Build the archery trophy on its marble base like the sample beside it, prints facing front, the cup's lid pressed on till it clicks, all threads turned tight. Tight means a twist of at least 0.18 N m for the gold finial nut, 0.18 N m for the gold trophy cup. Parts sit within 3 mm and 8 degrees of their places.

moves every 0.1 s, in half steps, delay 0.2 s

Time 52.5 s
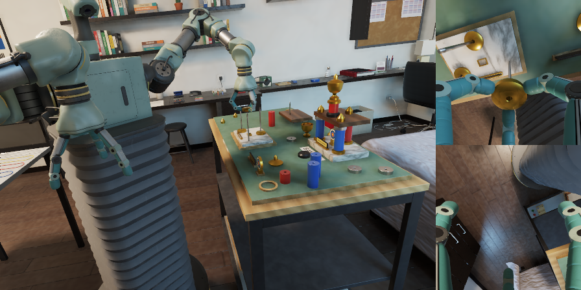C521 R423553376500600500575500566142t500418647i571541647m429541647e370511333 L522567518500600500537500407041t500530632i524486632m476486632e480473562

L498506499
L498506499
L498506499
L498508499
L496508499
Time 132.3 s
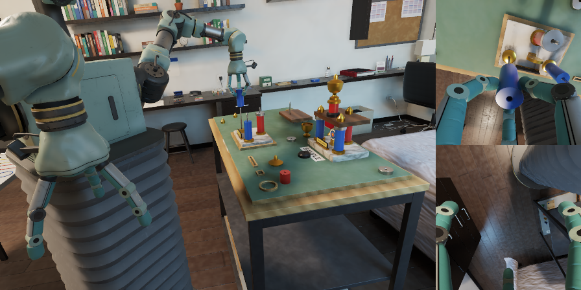C521 R442553331500600500565500576142t500418647i571541647m429541647e396510281 L518553552500600500578500437028t500525646i520489646m484492646e453475531

Lt501483493
Lt501483493
L496498499t501483493m508506496
hold
Lt501483493i484517490m509506496
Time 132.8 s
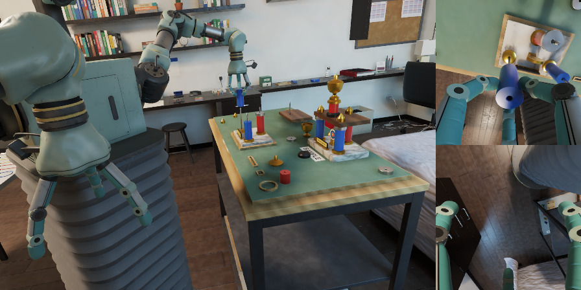C521 R442553331500600500565500576142t500418647i571541647m429541647e396510281 L518553552500600500578500437028t500525646i520489646m484492646e453475531

L498494499t501485494i486515492m506504498
L498492499t501487495i489513493m504503498
Lt501486495i488513493m505504498
Lt501485494m504504498
Lt501485494
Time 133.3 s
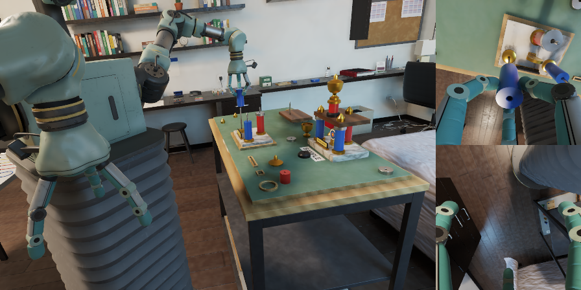C521 R442553331500600500565500576142t500418647i571541647m429541647e396510281 L518553552499600500578500437028t500525646i520489646m484492646e453475530

L496496500t501485494
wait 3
L499496502
L499498502
L500502500
L498506499
